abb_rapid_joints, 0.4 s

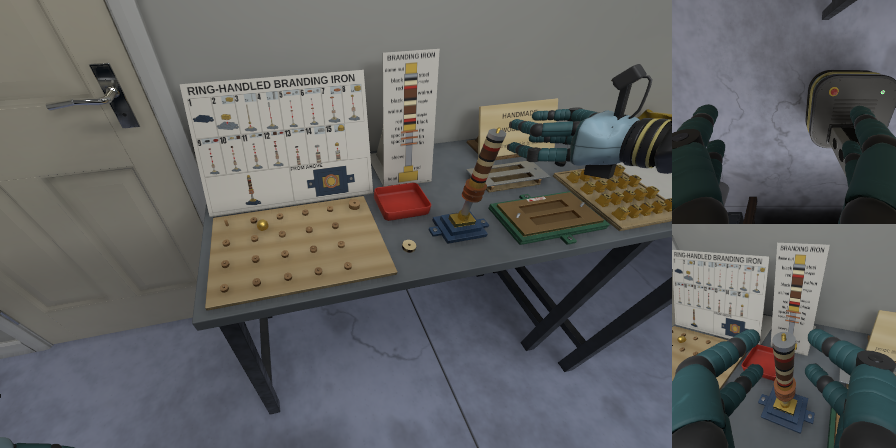R joints 60 110 -60 113 140 -21 47, 520 -425 1053, 89 33 -32, 35 -94 -1, 41, tips 19 -29 131, 19 29 131, -19 28 131, -19 -28 131. L joints 85 114 -105 143 -105 76 -59, 251 369 789, 0 0 -100, 0 -100 0, 112, tips 19 66 131, 19 -66 131, -19 -66 131, -19 66 131. Torso joints 599. Base. Head -12 45. Camera 131 -17 1302, 69 -15 -71, -21 -98 0
T_ROB_R: MoveAbsJ [60.0,109.5,-60.2,113.4,139.7,-21.1,47.5], vmax, fine, tool0;
T_ROB_R: g_MoveTo 41.1;
T_ROB_R: Set_thumb [18.6,-28.7,131.2];
T_ROB_R: Set_index [18.6,28.7,131.0];
T_ROB_R: Set_middle [-18.6,28.3,131.1];
T_ROB_R: Set_ring [-18.6,-28.3,131.1];
T_ROB_L: MoveAbsJ [84.7,113.7,-105.2,143.4,-105.0,76.5,-58.9], vmax, fine, tool0;
T_ROB_L: g_MoveTo 111.7;
T_ROB_L: Set_thumb [18.6,66.1,131.0];
T_ROB_L: Set_index [18.6,-66.1,131.0];
T_ROB_L: Set_middle [-18.6,-66.1,131.0];
T_ROB_L: Set_ring [-18.6,66.1,131.0];
Set_torso [599.1];
Set_base [0.0,0.0,0.0];
Set_head [-11.9,44.9];

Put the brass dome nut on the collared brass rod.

T_ROB_R: MoveAbsJ [69.8,108.0,-67.5,113.6,131.3,-23.2,53.9], vmax, fine, tool0;
T_ROB_R: g_MoveTo 35.9;
T_ROB_R: Set_thumb [18.6,-24.7,131.2];
T_ROB_R: Set_index [18.6,24.7,131.0];
T_ROB_R: Set_middle [-18.6,25.3,131.1];
T_ROB_R: Set_ring [-18.6,-25.3,131.1];
T_ROB_L: MoveAbsJ [84.6,113.7,-105.3,143.3,-105.1,76.3,-58.8], vmax, fine, tool0;
